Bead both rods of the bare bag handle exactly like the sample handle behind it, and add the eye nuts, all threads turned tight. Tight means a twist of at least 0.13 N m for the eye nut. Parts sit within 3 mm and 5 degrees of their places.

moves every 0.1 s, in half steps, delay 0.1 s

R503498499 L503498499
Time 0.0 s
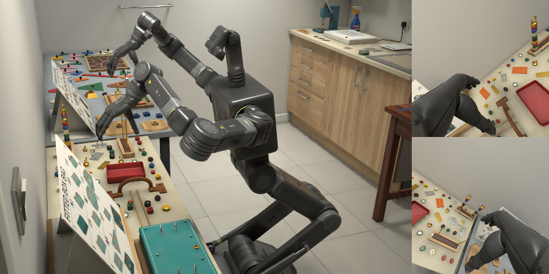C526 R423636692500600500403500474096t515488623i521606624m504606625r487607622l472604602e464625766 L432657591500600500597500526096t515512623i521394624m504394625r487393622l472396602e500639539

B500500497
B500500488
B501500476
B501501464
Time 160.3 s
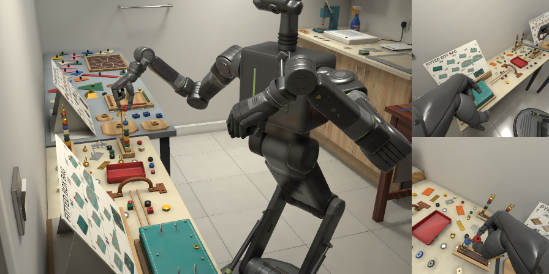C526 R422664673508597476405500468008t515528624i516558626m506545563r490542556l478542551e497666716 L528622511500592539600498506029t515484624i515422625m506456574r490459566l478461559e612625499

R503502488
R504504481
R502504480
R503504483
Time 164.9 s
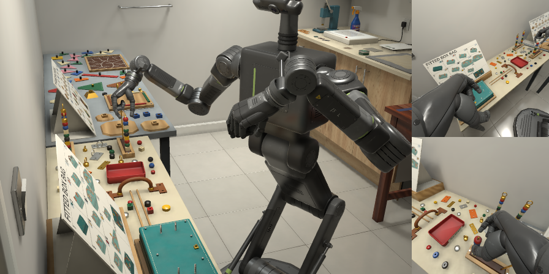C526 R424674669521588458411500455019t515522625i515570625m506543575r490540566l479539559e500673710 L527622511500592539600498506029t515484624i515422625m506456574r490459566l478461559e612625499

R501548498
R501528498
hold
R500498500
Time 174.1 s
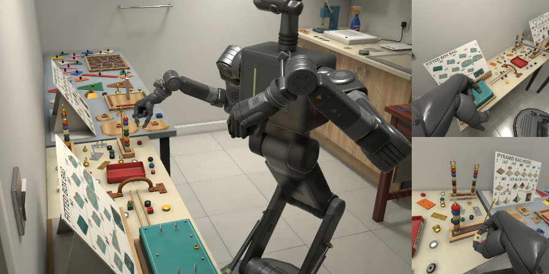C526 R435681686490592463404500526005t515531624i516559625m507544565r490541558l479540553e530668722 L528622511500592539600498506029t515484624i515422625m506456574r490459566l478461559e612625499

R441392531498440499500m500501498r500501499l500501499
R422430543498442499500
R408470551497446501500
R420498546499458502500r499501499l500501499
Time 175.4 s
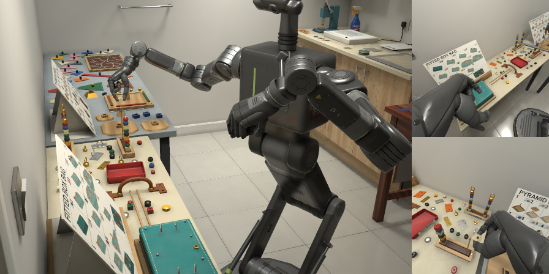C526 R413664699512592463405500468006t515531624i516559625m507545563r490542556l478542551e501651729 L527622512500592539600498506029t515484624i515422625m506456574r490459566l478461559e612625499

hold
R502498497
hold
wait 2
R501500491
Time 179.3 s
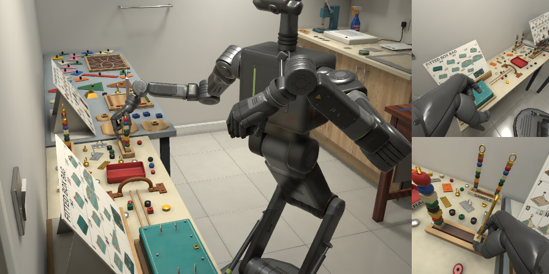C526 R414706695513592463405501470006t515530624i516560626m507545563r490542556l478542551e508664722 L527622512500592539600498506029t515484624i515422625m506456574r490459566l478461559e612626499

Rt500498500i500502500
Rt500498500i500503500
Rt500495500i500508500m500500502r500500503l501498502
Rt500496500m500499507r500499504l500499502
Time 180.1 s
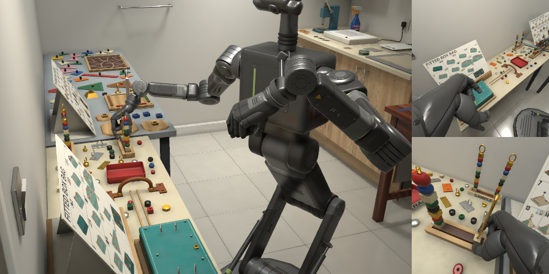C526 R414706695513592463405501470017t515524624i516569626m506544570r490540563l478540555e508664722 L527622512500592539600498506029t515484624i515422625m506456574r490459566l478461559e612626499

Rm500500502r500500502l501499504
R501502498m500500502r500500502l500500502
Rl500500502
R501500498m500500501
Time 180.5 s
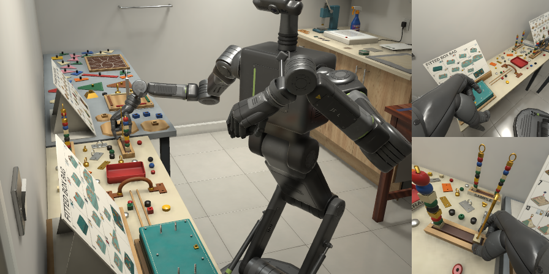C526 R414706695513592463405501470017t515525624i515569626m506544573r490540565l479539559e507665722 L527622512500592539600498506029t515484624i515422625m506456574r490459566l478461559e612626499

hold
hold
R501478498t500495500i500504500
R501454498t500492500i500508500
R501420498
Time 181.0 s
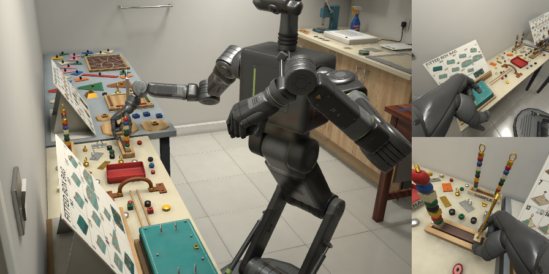C526 R414704695513592463405501470020t515522624i515571626m506543574r490541566l478539560e508663723 L527622512500592539600498506029t515484624i515422625m506456574r490459566l478461559e612626499

R501400498
R499386497
R499380497
R500378496
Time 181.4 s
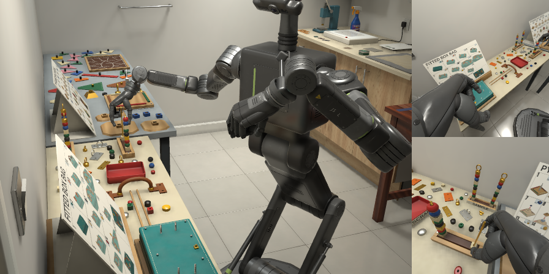C526 R414684695513592463405501470028t515517624i515577626m506543574r490541566l478539560e505657726 L528622512500592539600498506029t515484624i515422625m506456574r490459566l478461559e612626499

R495382488500496500500e466452515
R479412456503478502500
R463454421505458503500
R458520409506446506500
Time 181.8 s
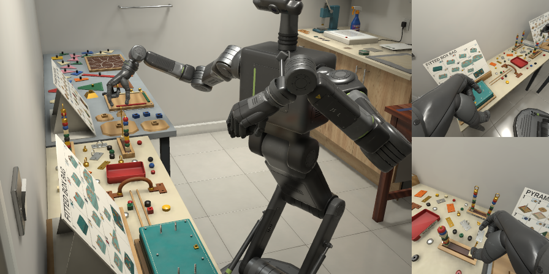C526 R413666692514592464406501465028t515517624i515577626m506543574r490541566l478539560e499650728 L528622512500592539600498506029t515484624i515422625m506456574r490459566l478461559e612625499

R462574422507446508500
R475614444507446508500
R484624460507446508500e453494473
R490622473505448507500
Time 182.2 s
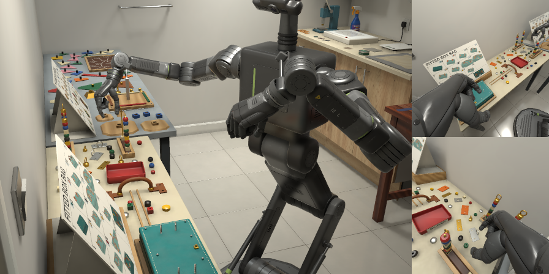C526 R406676677522595476425500434028t515517624i515577626m506543574r490541566l478539560e486645724 L527622511500592539600498506029t515484624i515422625m506456574r490459566l478461559e612625499

R493616480505452507500
R496592484503462506500
R498564487503472506500
R500532493
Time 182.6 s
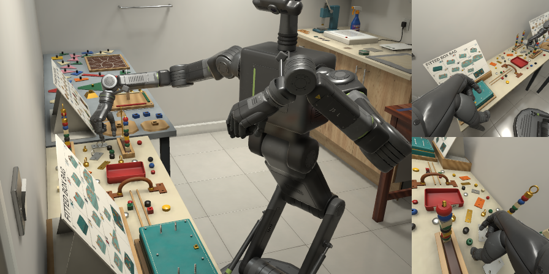C526 R404699674524596486450500413028t515517624i515577626m506543574r490541566l478539560e477646716 L527622511500592539600498506029t515484624i515422625m506456574r490459566l478461559e612626499

R501512498501494503500
hold
R501496498500500500500
R501496498
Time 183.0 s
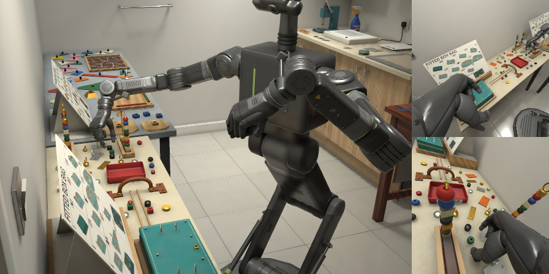C526 R404703673523597489456500410028t515517624i515577626m506543574r490541566l478539560e475648714 L527622511500592539600498506029t515484624i515422625m506456574r490459566l478461559e612626499

hold
R504504498t500506500i500494500
R506514497
R510524494t500506500i500494500
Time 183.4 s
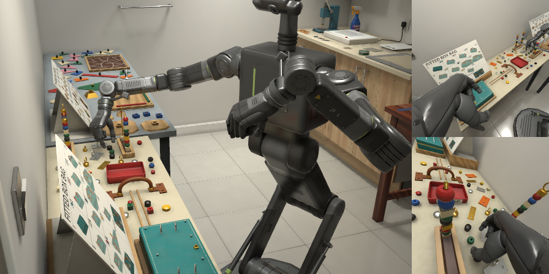C526 R404704673523597489456500410022t515521624i515573626m506543574r490541566l478539560e476648714 L527622511500592539600498506029t515484624i515422625m506456574r490459566l478461559e612626499

R511530493t500504500i500493500
R511528493t500504500i500493500
R509522496t500504500i500493500
R506514497t500504500i501493500
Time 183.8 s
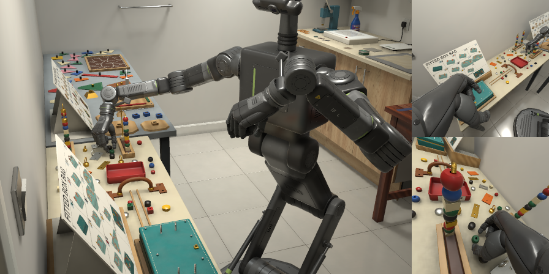C526 R406710672523597489456500410015t515525624i515567626m506543574r490541566l478539560e477651713 L527622511500592539600498506029t515484624i515422625m506456574r490459566l478461559e612626499

R505508499t500504500i501493500
R504502498t500505500i501493500
Rt500501500i500497499
R501500498t500506498i501492497m500500499r500500499l501500499
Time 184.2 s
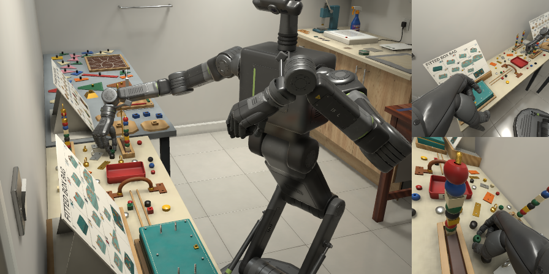C526 R406711672523597488456500410009t515528625i516561627m506543574r490541566l478539560e477652713 L527622511500592539600498506029t515484624i515422625m506456574r490459566l478461559e612626499

Rt501512496i502488495m500500497r500500497l501500497
R501498498t501516495i502486495
R503496499m500500497r500500497l501500497
R499484502i502486495m500500497r500500497l501501498
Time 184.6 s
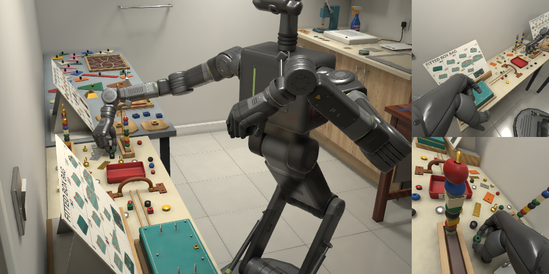C526 R406712672523597489456500410007t516529624i516559625m506544571r490540563l479539557e477652713 L527622511500592539600498506029t515484624i515422625m506456574r490459566l478461559e612626499

R493468505m500500497l501501498
R486450508m500500497r500500497l500500498
R485438514e488464509
R484426523500510500500m500500497r500501497l500500498
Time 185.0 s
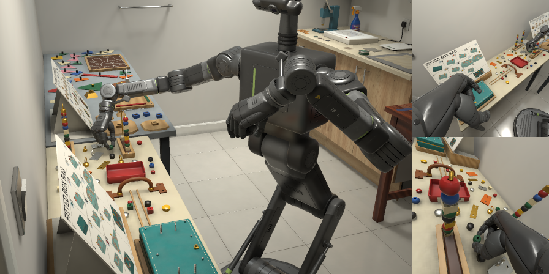C526 R404705673523597488456500410007t516529624i516559625m506544568r490540560l479540554e476650713 L527622511500592539600498506029t515484624i515422625m506456574r490459566l478461559e612626499

R485416533500526500500
R489410540500542500500m500500497r500501497l500501498
R491396548500550500500
R500394553500554500500m500501498r500501498l500501499
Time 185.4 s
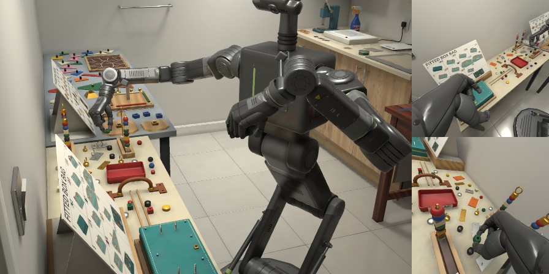C526 R401689680520597484439500421007t516529624i516559625m506544565r490541557l479540552e479642719 L527622511500592539600498506029t515484624i515422625m506456574r490459566l478461559e612625499

R512394560500556500500
R530406564500554500500
R549426563501550498500
R557450554501544498500
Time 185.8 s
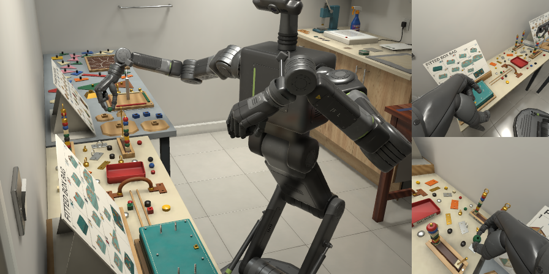C526 R406668693512597477413500451008t516529624i516559625m506545564r490542556l478541551e493645728 L527622511500592539600498506029t515484624i515422625m506456574r490459566l478461559e612625499

R554474538501534498500
R538490522500520500500
hold
R503498499
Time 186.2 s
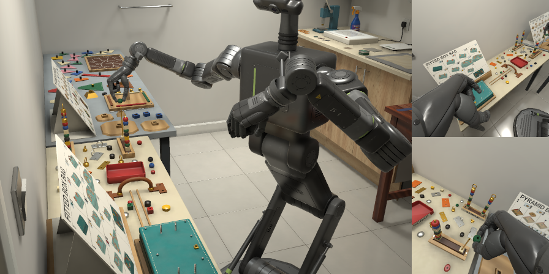C526 R413665699508597476406499467008t516529624i516559625m506545564r490542556l478541551e501649730 L528622512500592539600498506029t515484624i515422625m506456574r490459566l478461559e612625499

hold
hold
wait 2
R502498497
hold
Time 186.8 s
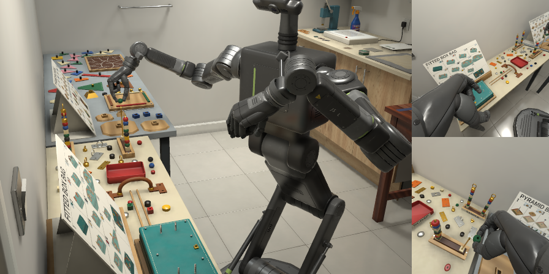C526 R413665699508597476406500466008t516529624i516559625m506545564r490542556l478541551e502649730 L527622512500592539600498506029t515484624i515422625m506456574r490459566l478461559e612625499

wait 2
R502500492
R504500486
R505502480
R503502479
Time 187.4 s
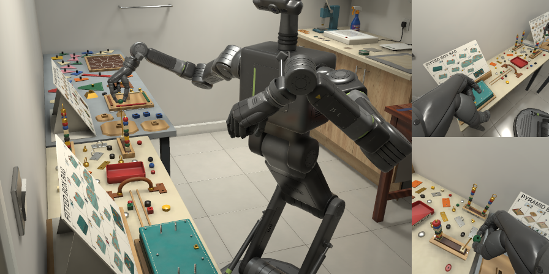C526 R414665698509597476406500466008t516529624i516559625m506545564r490542556l478541551e502649730 L527622512500592539600498506029t515484624i515422625m506456574r490459566l478461559e612625499

R503504483
R502506489
R501510494
R502512497
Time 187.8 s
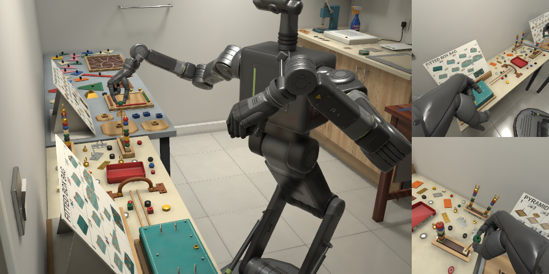C526 R414667695509597476406500466008t516529624i516559625m506545564r490542556l478541551e502650729 L527622511500592539600498506029t515484624i515422625m506456574r490459566l478461559e612625499

R501512498
R501514498
R501524498497500498500e509504501
R500536500492500498500
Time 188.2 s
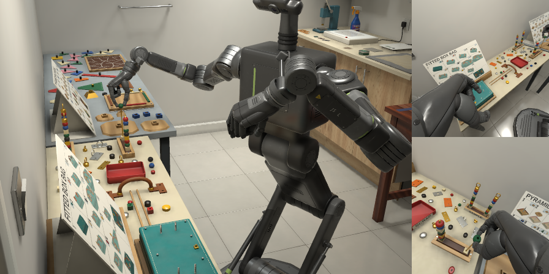C526 R414669694508597476406500466008t516529624i516559625m506545564r490542556l478541551e503651729 L527622512500592539600498506029t515484624i515422625m506456574r490459566l478461559e612625499

R499546502484500495500
R499554502479500492500
R499564502482500494500
R500572500490500497500
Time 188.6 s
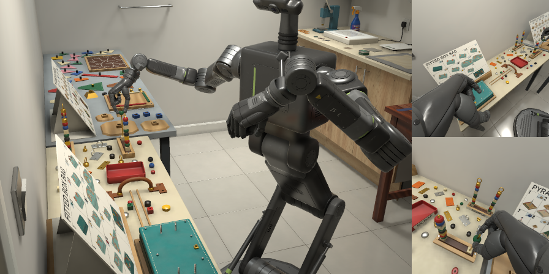C526 R414680695512593465406500466008t516529624i516559625m506545564r490542556l478541551e505655727 L527622512500592539600498506029t515484624i515422625m506456574r490459566l478461559e612625499

R501582498
R501582498
R502574497
R502554497
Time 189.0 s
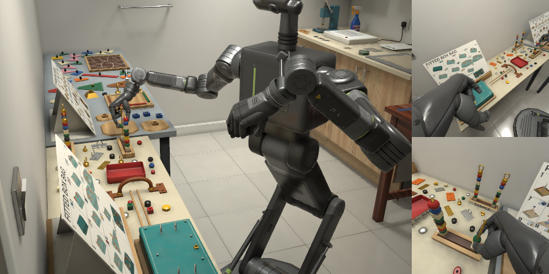C526 R414694695513592463406500466008t516529624i516559625m506545564r490542556l478541551e506660725 L527622512500592539600498506029t515484624i515422625m506456574r490459566l478461559e612625499

R501530498
hold
R499498497
hold
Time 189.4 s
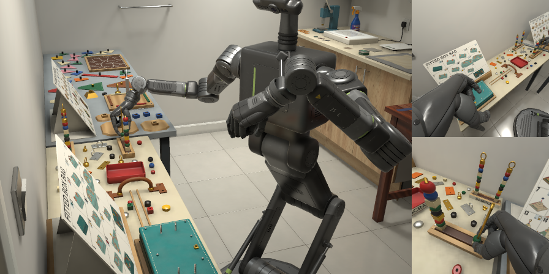C526 R414702695513592463406500466008t515529624i516559625m506545564r490542556l478541551e507663723 L527622512500592539600498506029t515484624i515422625m506456574r490459566l478461559e612625499

hold
R501498498t501507498i501493498
R501500498t501500500i500500501
Rt500499500i500501500
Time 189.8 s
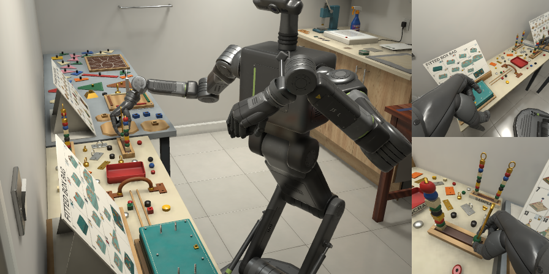C526 R414702695513592463406500466008t515529624i516559625m506545564r490542556l478541551e507663723 L527622512500592539600498506029t515484624i515422625m506456574r490459566l478461559e612625499

R501502498t500498500i500501499
Rt500498500i500502499
R499498497t500498500i500503500
R499480497t499492500i499511500m500500502r500500503l500500502e499488509
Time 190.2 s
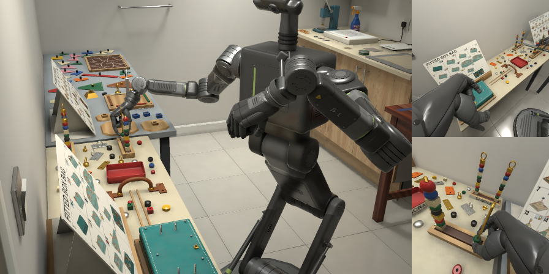C526 R414702695513592463406500466012t516526624i516562625m506545564r490542556l478541551e507663723 L528622511500592539600498506029t515484624i515422625m506456574r490459566l478461559e612625499

R499454497t499488500i499515500m500497504r500499504l500499503
R501420498t499491500m500499507r500497505l501497504
R501394498t500496500m500499507r500499505l501499505
R501378498m500501506r500500504
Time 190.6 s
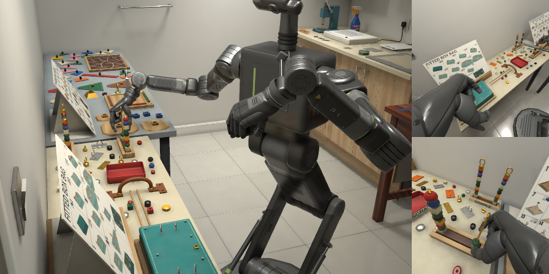C526 R414692695513592463406499466029t515516624i515576625m506543569r490540561l479539555e506658726 L527622512500592539600498506029t515484624i515422625m506456574r490459566l478461559e612625499

R499376495r500501503l500500503
R490396478498506499500r500500502l500500502
R479422453498514499500m500500501r500500502
R466472427501530498500e476480502
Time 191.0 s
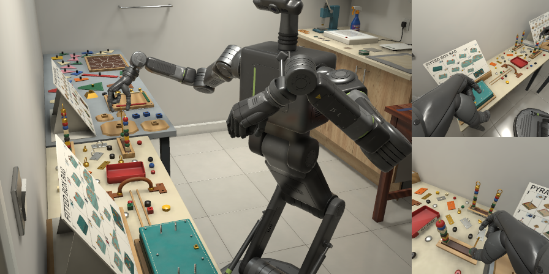C526 R413670692512592462405499469030t515516624i515577625m506544574r490541565l479539559e501652728 L528622512500592539600498506029t515484624i515422625m506456574r490459566l478461559e612625499

R457514406501546498500
R456544396500556500500
R455550393499558502500
R455552393500558500500
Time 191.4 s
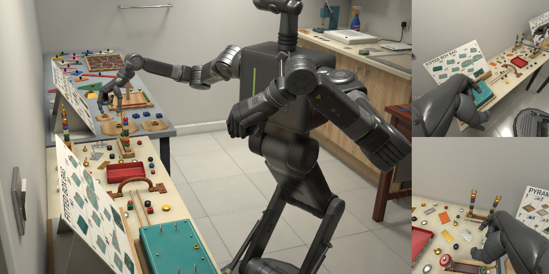C526 R405672677503592461400501494029t515516624i515577625m506544574r490541566l478539559e497650727 L527622512500592539600498506029t515484624i515422625m506456574r490459566l478461559e612625499

R456552396500556500500
R461544411499550502500
R468536424499544502500
R471532435500540500500
